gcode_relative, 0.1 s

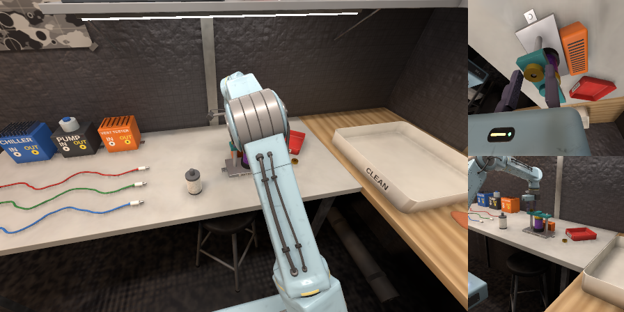R 649 26 985, 0 1 -100, 99 -17 0, 38. Base. Head -12 40. Camera 23 166 1425, 75 -16 -64, -21 -98 0

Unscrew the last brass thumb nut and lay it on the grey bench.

G91 G1 X-2.7 Y-3.5 Z0.1 A0.0 B-0.1 C-12.4 S37.9
